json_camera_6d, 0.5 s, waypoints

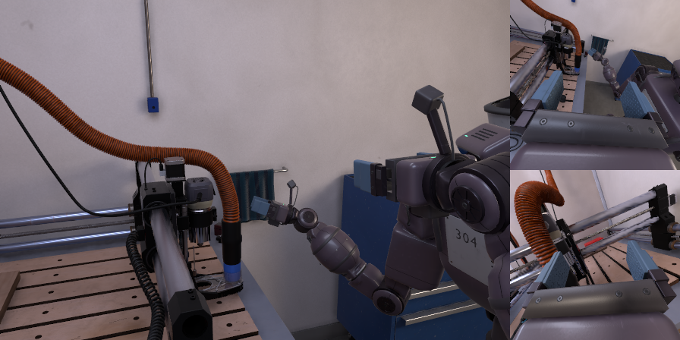R 3 112 1328, -95 -32 -4, -3 -3 100, 94. L 198 0 576, -28 -13 95, 96 -11 27, 94. Camera 685, -1 -97 -24
{"right": {"position": [0.003, 0.112, 1.328], "rotation": [0.319, -0.947, -0.023, -0.027, -0.033, 0.999], "gripper": 0.094}, "left": {"position": [0.198, 0.000, 0.576], "rotation": [-0.071, -0.985, -0.157, 0.958, -0.111, 0.266], "gripper": 0.094}}

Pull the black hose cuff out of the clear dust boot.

{"right": {"position": [0.001, 0.198, 1.274], "rotation": [-0.202, -0.948, -0.246, -0.219, -0.201, 0.955], "gripper": 0.094}, "left": {"position": [0.198, 0.000, 0.577], "rotation": [-0.071, -0.985, -0.157, 0.958, -0.111, 0.266], "gripper": 0.094}}
